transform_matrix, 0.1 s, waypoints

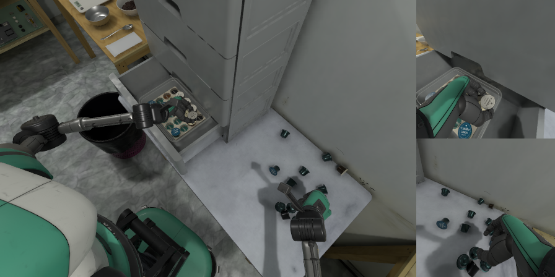R 512 -344 92, 8 18 -98, 93 -37 1, 19, tips 15 23 124, 15 71 125, 6 43 74, -10 40 66, -22 39 60. L 540 121 126, 30 -50 -81, -80 -60 7, 14, tips 15 -27 124, 16 -66 125, 7 -45 62, -10 -42 56, -22 -42 51. Base. Camera 235 -205 850, 33 28 -90, 60 -80 -3
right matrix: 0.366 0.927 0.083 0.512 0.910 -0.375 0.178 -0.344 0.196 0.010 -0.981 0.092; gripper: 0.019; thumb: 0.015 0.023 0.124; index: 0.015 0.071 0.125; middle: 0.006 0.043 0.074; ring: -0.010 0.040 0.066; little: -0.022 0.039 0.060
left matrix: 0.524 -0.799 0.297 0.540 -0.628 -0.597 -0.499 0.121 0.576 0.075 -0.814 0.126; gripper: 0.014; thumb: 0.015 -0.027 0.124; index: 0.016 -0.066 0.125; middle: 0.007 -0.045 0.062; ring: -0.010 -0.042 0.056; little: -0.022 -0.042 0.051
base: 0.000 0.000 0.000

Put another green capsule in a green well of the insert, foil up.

right matrix: 0.387 0.921 0.050 0.517 0.916 -0.391 0.096 -0.359 0.107 0.008 -0.994 0.088; gripper: 0.020; thumb: 0.015 0.022 0.124; middle: 0.006 0.044 0.074; little: -0.021 0.038 0.059
left matrix: 0.517 -0.801 0.301 0.556 -0.650 -0.596 -0.472 0.131 0.558 0.048 -0.829 0.117; gripper: 0.000; thumb: 0.016 -0.036 0.122; index: 0.017 -0.056 0.123; middle: 0.007 -0.045 0.063; ring: -0.011 -0.042 0.056; little: -0.022 -0.042 0.050
base: 0.000 0.000 -0.001
